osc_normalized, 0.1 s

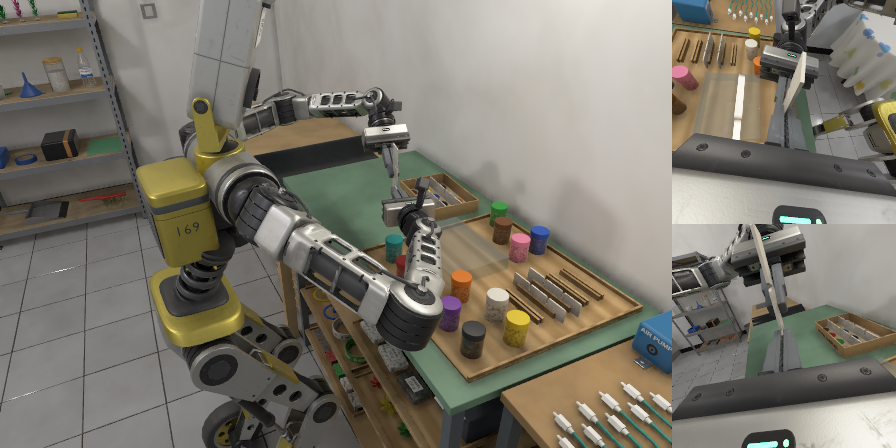R 426 -84 178, 34 94 0, 94 -34 0, 2. L 435 -57 219, -27 -76 -59, -94 33 0, 2. Base. Camera -177 -917 705, 40 76 -51, 87 -49 -5

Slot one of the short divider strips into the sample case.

[-0.001, 0.002, -0.001, 0.000, 0.000, 0.000, 0.62, 0.000, 0.000, 0.000, 0.000, 0.000, 0.000, 0.99, 0.000, 0.000, 0.000]
